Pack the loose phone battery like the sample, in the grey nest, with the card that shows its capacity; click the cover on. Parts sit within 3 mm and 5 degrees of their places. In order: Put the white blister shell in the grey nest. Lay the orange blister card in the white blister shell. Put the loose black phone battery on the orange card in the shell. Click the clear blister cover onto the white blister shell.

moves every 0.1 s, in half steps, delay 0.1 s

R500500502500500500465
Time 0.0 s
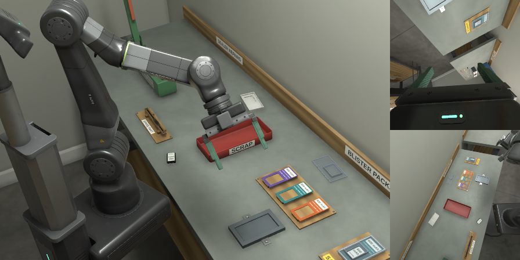C538 R510724503536577448593470519110e406645552

R499502506502502498500
R500504514505506494500
R501508526511512491500
R503516543520520486500
R508522559526526481500
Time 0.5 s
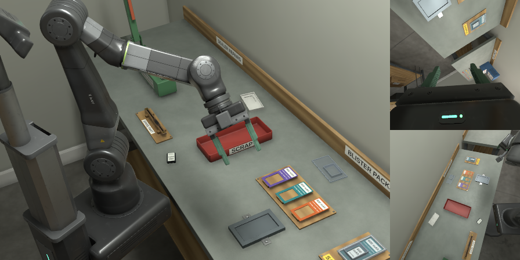C538 R510726507536579450593464511075e406645552

R508526571531532477500
R509530581535536478500
R508532587537536478500
R508534589538538480500
R508534591538538484500
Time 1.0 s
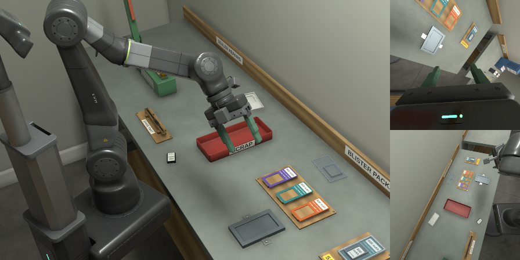C538 R513734528539584463580449469075e407645551

R510534594538538486500
R510532594536538488500
R510532596535538490500
R509532598535538494500
R509534598535538496500
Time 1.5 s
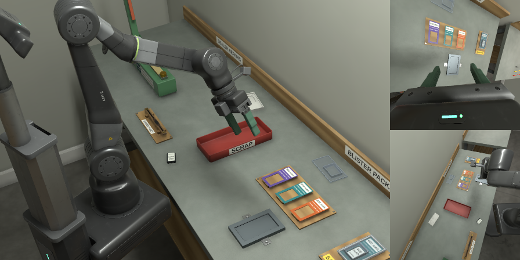C538 R516743554539589478555458428075e414645553

R509534598532538498500
R509534600530538499500
R509532600528538501500
R507534599528538501500
R509534600528538503500
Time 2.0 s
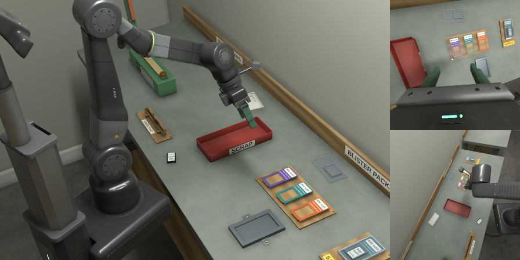C538 R518752580534593490523481405075e425646560

R509534602526538501500
R509534602526538501500
R509534602526538501500
R511534600526536501500
R509534600524536505500
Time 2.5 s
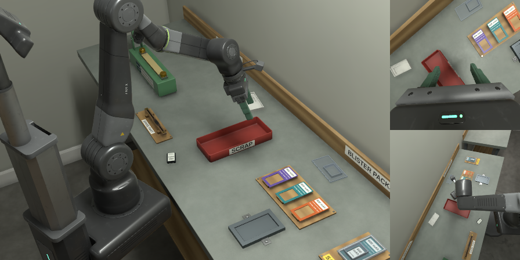C538 R521762608531595500487504401075e436650572

R509534600521538506500
R509534600519538506500
R507534599519538508500
R507536597519538510500
R507536597515538512500
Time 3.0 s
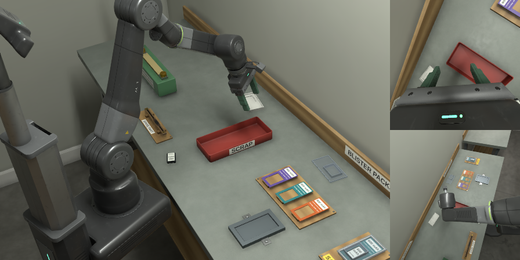C538 R523771635526596508453520414075e446657588

R506538595512538515500
R506538593508538517500
R506540591504540519500
R504540591500540520500
R503542585498540520500
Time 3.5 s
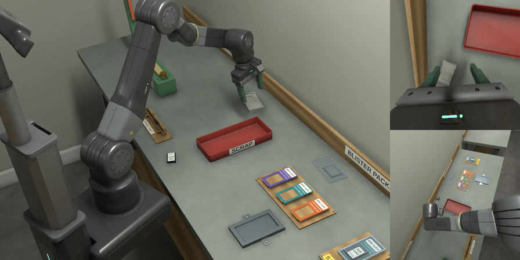C538 R525782661514599506422515439075e456671607

R503544579496540518500
R503542565496536514500
R503538549497532510500
R501530530499524506500
R498522516500514504500
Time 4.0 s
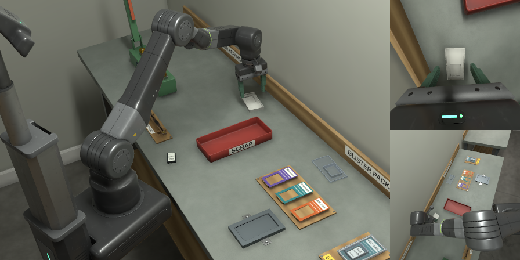C538 R527794679501600500405501469075e464691623

R499514506500506502500
R500508502
hold
R498500498
R498500498500502500500
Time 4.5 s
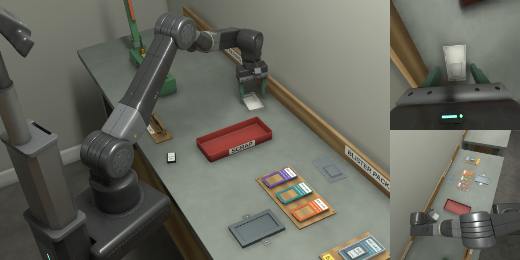C538 R527797681500600500404500473075e466695625

hold
hold
R498500500
R496504502
R494512503
R494520503
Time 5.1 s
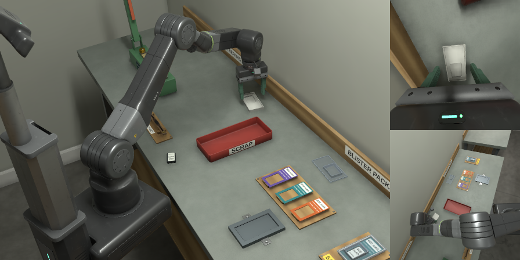C538 R526798681500600500403500474075e466696626

R496524502
R498524500
R500520498502500500500
R500514498
R500508498
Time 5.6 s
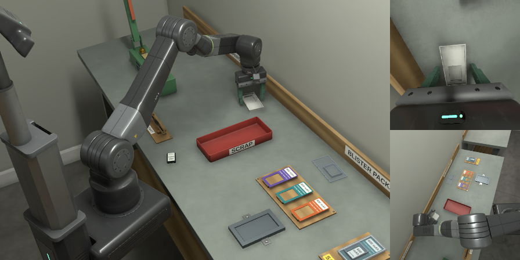C538 R525804682500600500403500474075e466699628

hold
hold
R498498500500500500481
hold
hold
hold
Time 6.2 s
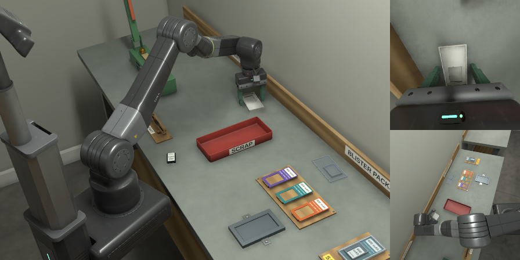C538 R526805682500600500403500474075e467699628

hold
hold
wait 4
R498496496
hold
hold
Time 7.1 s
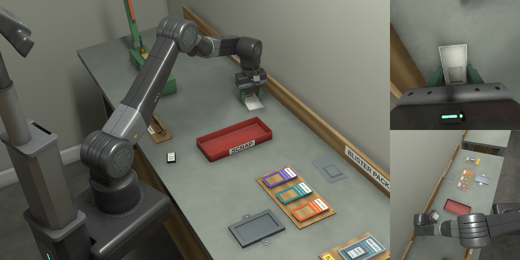C538 R526805682500600500403500474058e467699628

hold
R498490498
R498480496
R498464486500496498500
R497454470500490500500
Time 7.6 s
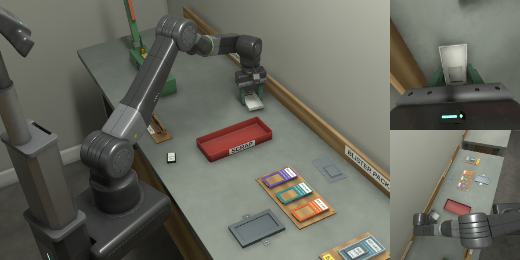C538 R525802681500600500404500474058e466698627

R496452441500482500500
R496460413500474500500
R493470397500468500500
R494478393500468500500
R494482391500468500500
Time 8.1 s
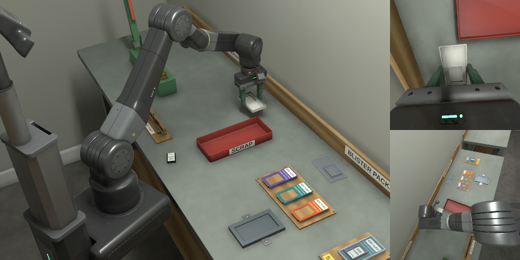C538 R524793664500600501410500456058e464683615

R492484390498466500500
R492488390498466500500
R492490390500466500500
R494492391500466500500
R494494391498466500500
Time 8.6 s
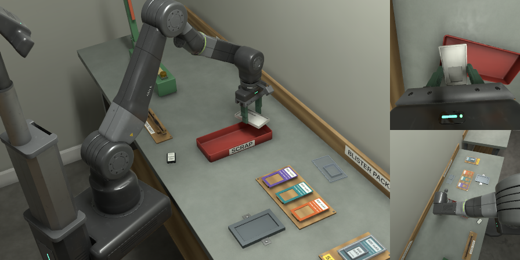C538 R523789634500600501429501430058e462670599

R492496390498466500500
R492496390498466500500
R492496388500466500500
R494498391500466500500
R492500390498466500500
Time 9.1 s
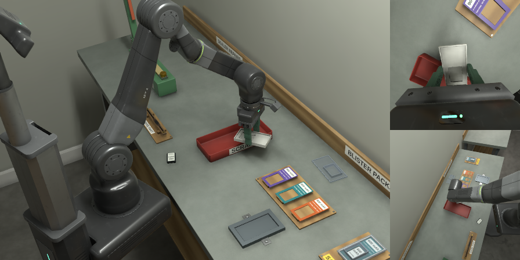C538 R521788601500600501457501410058e461662584

R492500390498466500500
R492500390498466500500
R492502390498466500500
R492504390498466500500
R492504390500466500500
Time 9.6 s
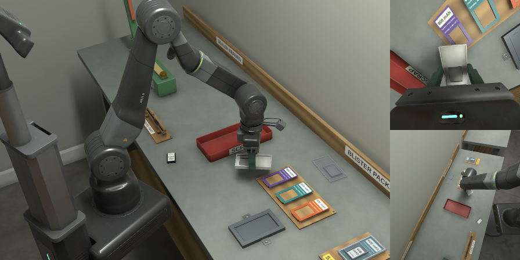C538 R520789575500600500485500401058e461659570

R494506393500466500500
R494508393498466500500
R492510392498466500500
R492512392498466500500
R494516395498468500500
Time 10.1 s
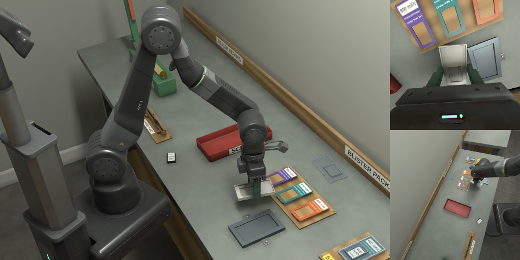C538 R518791545500600501517501401058e464658556

R495518403498470500500
R494520423498476500500
R494522443498482500500
R498520468498488500500
R498518486
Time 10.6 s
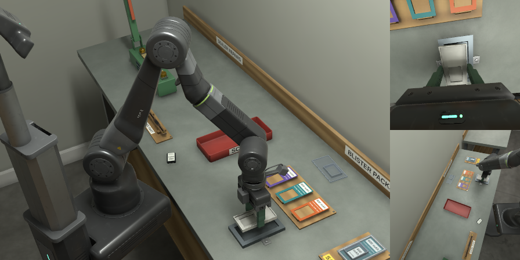C538 R517797522500600500541500409058e469662544

R498512496
R498506500500500500500
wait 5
R498500502
hold
hold
hold
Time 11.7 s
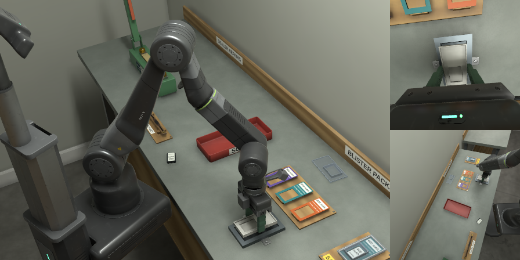C538 R516800520499600500543500410058e471664543

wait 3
R502500502
R504504500
R502508500498498500500
R500508500
R498508500
R498508500
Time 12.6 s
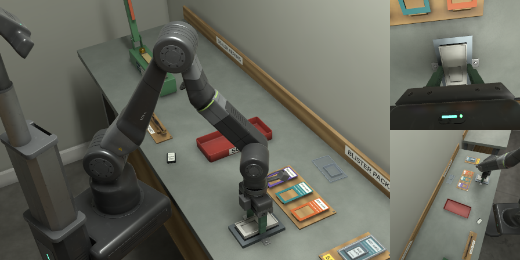C538 R517801520499600499544500410058e473665543

R498506500
R498504502
R498502502
hold
hold
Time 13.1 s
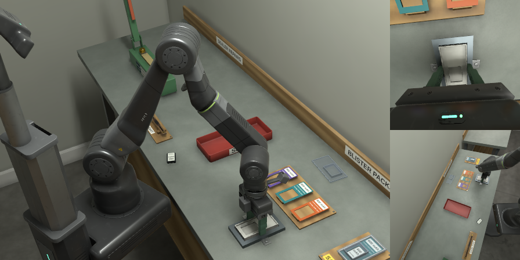C538 R517803520499600499544499410058e474666543

R498500500500500498510
hold
hold
hold
R500498502
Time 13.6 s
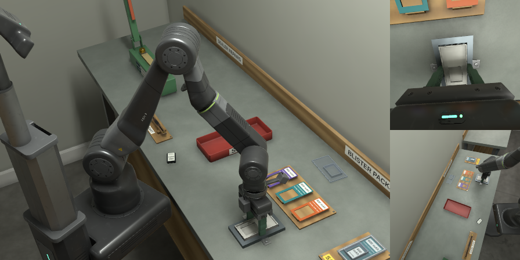C538 R517803520500600499544499410064e474666543

hold
hold
hold
R498492500
R500482502
R517470506500500496500
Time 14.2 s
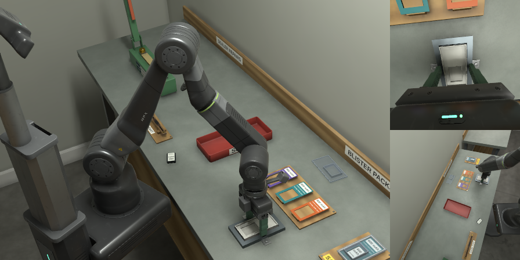C538 R517802520500600499544499410068e474665543

R541462515501500488500
R568462524502500478500
R589468530503500470500
R601478535505500472500
R604486538508498481500
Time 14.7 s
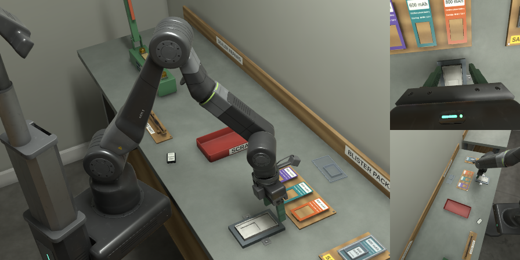C538 R534793525517598501543494410068e470663546

R602496539511498493500
R597504537512498499500
R579510531510498499500
R558514522508500497500
R535516514
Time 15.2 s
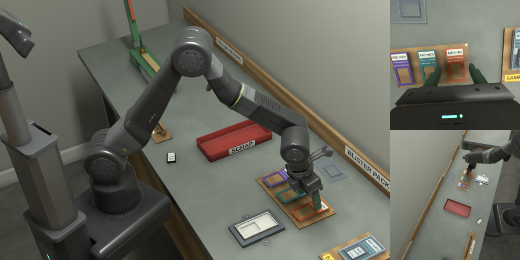C538 R558794534522597510544499410068e482671548

R517518506502500496500
R506512503
R500506500
hold
hold
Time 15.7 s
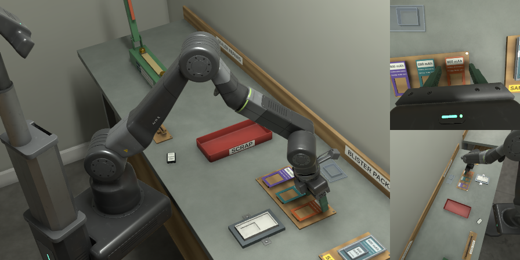C538 R564798536524596512544500410068e487675548

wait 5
R498504500
R498510500
R498514500
R498514500
R498512500
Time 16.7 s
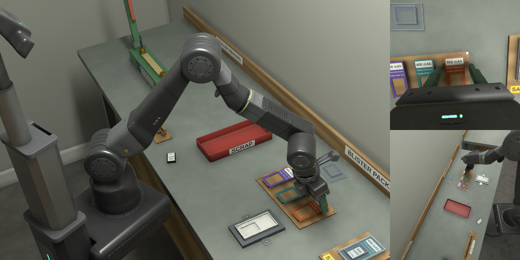C538 R564800536524596512544500410068e488676548

R496508500
hold
R498500502
R498498502500500498482
hold
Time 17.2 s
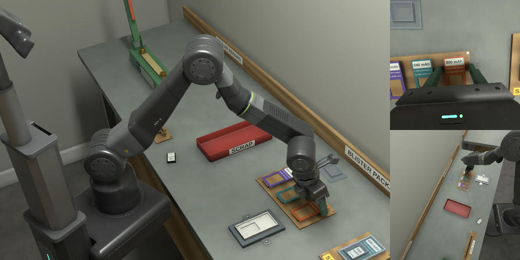C538 R564802535524596512544500410068e489677548

hold
hold
hold
hold
R498492500
R496484500
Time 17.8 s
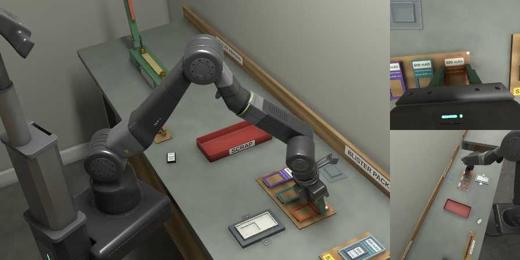C538 R564802536525596512544500410051e489677548

R481472494
R461466488500500498500
R436466479502500496500
R416474473502500496500
R405482469503500494500
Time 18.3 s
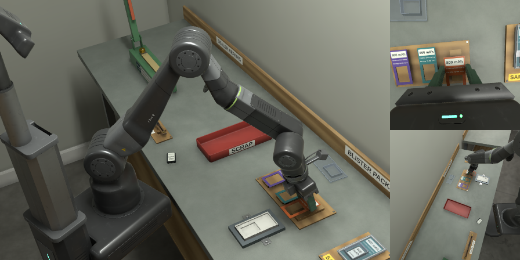C538 R554795532526596513544500410051e481670546

R401488469503500494500
R403496469502500496500
R411504470502498496500
R428510478
R445512484500500498500
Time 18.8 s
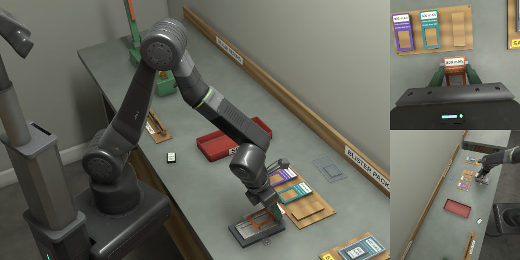C538 R531794525531594515544500410051e467661540

R467514492
R484516496
R494512499500500500500
R500506500
hold
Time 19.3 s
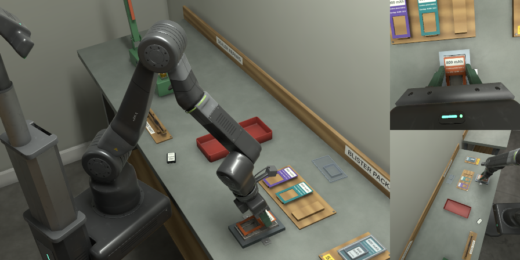C538 R523798522532594516544500410051e466661538

R500500502
hold
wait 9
R500502502
R498506502
R498508502502500498500
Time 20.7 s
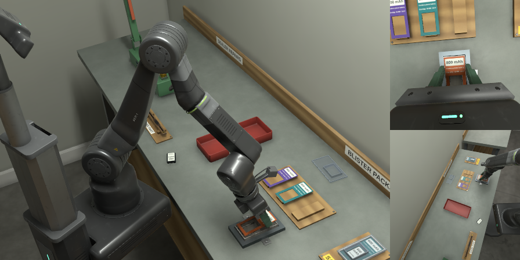C538 R523798522532594516544500410051e466661538

R498508502
R498508502
R498508502
hold
hold
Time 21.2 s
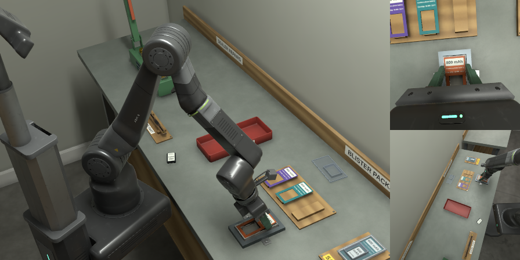C538 R523801522532593516544500410051e468662537

hold
R500498500500500500510
hold
hold
hold
hold
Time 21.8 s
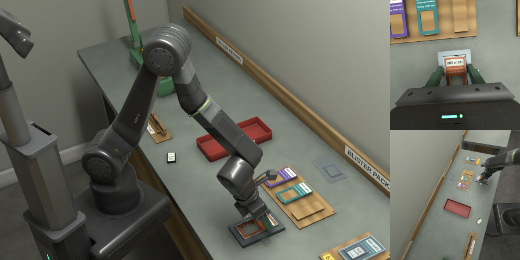C538 R523801522532593516544501410061e468662537

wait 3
R496490504
R493480507500502502500
R482466518502502504500
R470456535503504508500
R452456555507506513500
R438462574506508517500
